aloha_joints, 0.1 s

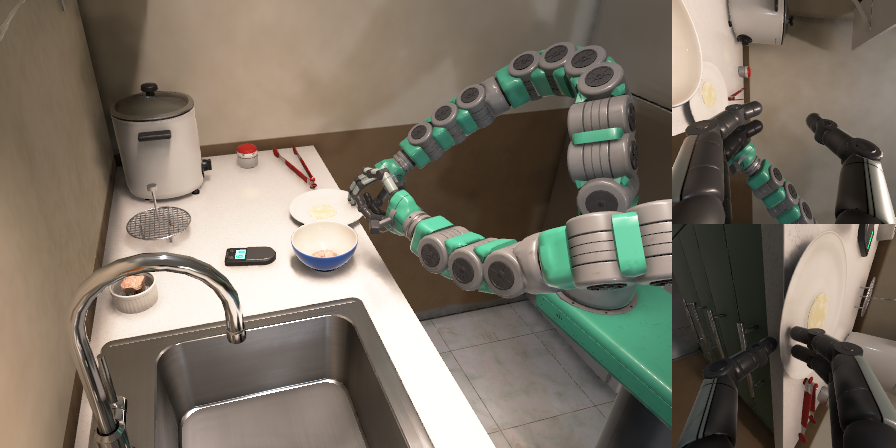R joints 59 8 29 30 -4 6 -85, 432 -678 15, 76 -10 -64, 64 -2 76, 14, tips 0 -16 145, 12 15 146, -12 15 146. L joints -63 12 29 24 109 15 6, 522 -450 194, 22 -97 10, -3 10 99, 48, tips 0 33 146, 12 -32 147, -12 -32 147. Camera 962 426 718, -33 -78 -53, -92 39 1
[-1.093, 0.209, 0.502, 0.426, 1.898, 0.268, 0.111, 0.38, 0.000, 0.033, 0.146, 0.012, -0.032, 0.147, -0.012, -0.032, 0.147, 1.022, 0.133, 0.502, 0.516, -0.072, 0.103, -1.486, 0.11, 0.000, -0.016, 0.145, 0.012, 0.015, 0.146, -0.012, 0.015, 0.146]

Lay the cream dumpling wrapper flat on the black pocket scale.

[-1.093, 0.209, 0.502, 0.426, 1.898, 0.268, 0.111, 0.39, 0.000, 0.033, 0.146, 0.012, -0.032, 0.147, -0.012, -0.032, 0.147, 1.005, 0.136, 0.505, 0.509, -0.071, 0.106, -1.486, 0.06, 0.000, -0.012, 0.145, 0.012, 0.011, 0.146, -0.012, 0.011, 0.146]
